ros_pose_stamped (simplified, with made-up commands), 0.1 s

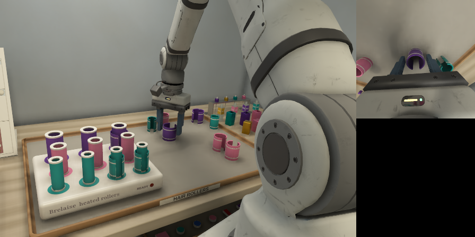R 584 -245 41, 0 -1 -100, 91 41 0, 57. Camera -19 276 376, 69 -63 -35, -66 -75 7
pose: {position: {x: 0.5840, y: -0.2449, z: 0.0408}, orientation: {x: 0.542, y: 0.841, z: -0.002, w: 0.004}}
gripper: {position: 0.0572}

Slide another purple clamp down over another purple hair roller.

pose: {position: {x: 0.5840, y: -0.2455, z: 0.0382}, orientation: {x: 0.542, y: 0.840, z: -0.001, w: 0.005}}
gripper: {position: 0.0392}
